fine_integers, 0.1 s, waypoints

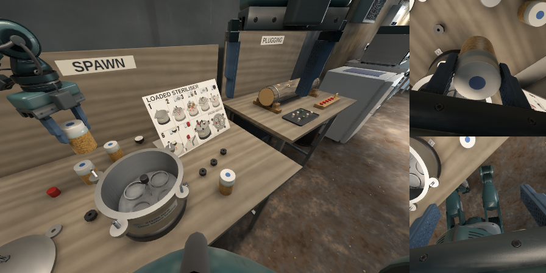R 333 -116 402, 0 0 -100, 0 -100 0, 110. L 442 340 255, 0 1 -100, 97 -25 0, 54. Base. Camera 116 -4 474, 79 -4 -61, -5 -100 0
33284,-11589,40245,-31413,9,17,11000,44248,34005,25470,-24785,-19131,-99,5409,0,0,0

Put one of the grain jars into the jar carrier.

33294,-11622,40270,-31408,10,5,11000,40314,26244,27953,-24916,-19250,93,4841,0,-48,5
